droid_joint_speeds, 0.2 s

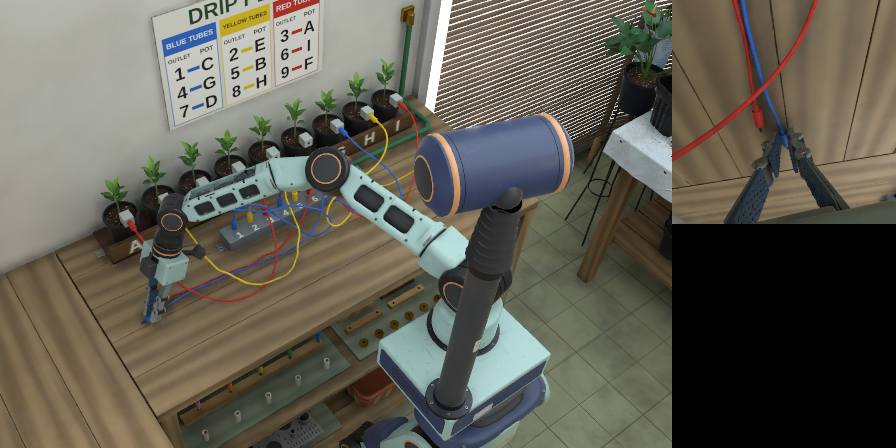R joints -12 75 53 62 -42 51 -44, 540 470 27, -4 34 -94, -99 -13 0, 13. Torso joints 368. Base. Camera -536 780 1486, 54 -41 -73, -58 -82 4

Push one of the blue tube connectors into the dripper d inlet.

[0.04, -0.34, -0.03, 0.20, 0.11, 0.02, 0.37, 1.00, 0.000, 0.000, 0.000, 0.00]
